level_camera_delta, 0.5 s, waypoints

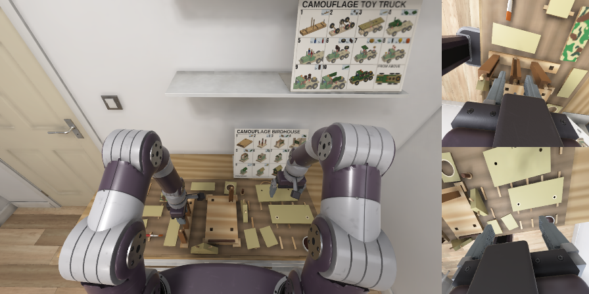R 266 640 391, 0 100 0, 100 0 -2, 94. L -162 721 331, 0 100 0, 1 0 100, 40. Base. Camera 861, 0 69 73, 100 0 0

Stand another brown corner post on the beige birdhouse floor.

R500500500500500500500 L499520500500500500466 B500500500
